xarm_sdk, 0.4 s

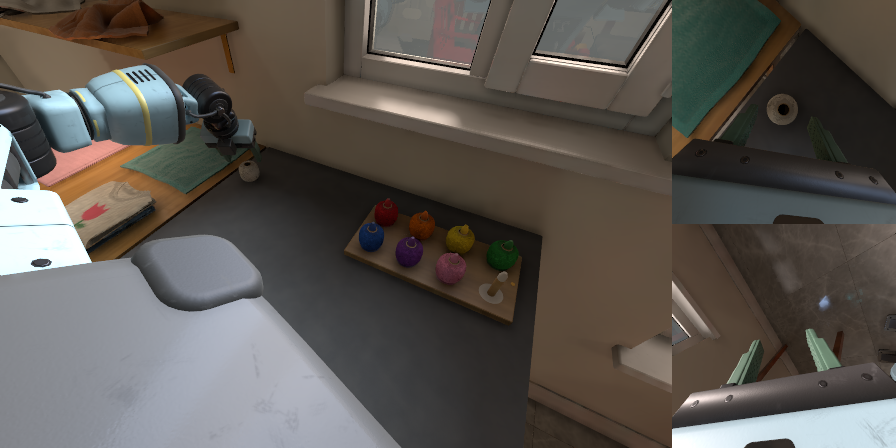R 312 -376 655, 48 0 -87, -87 1 -48, 60. L 477 706 831, 33 28 -90, 68 -73 2, 70. Base. Head 46 46. Camera 186 58 1263, 49 50 -72, 72 -70 0
right.set_servo_cartesian([311.9, -376.4, 655.0, -151.0, 0.5, -90.5])
right.set_gripper_position(467)
left.set_servo_cartesian([477.2, 705.6, 831.3, 178.8, -25.4, 43.4])
left.set_gripper_position(543)
base.move(0.0, 0.0, 0.0)
head.move(45.8, 45.8)

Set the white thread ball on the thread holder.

right.set_servo_cartesian([311.9, -376.3, 654.9, -151.0, 0.5, -90.5])
left.set_servo_cartesian([481.9, 709.1, 819.5, 179.0, -25.4, 43.3])
base.move(0.0, 0.1, 0.0)
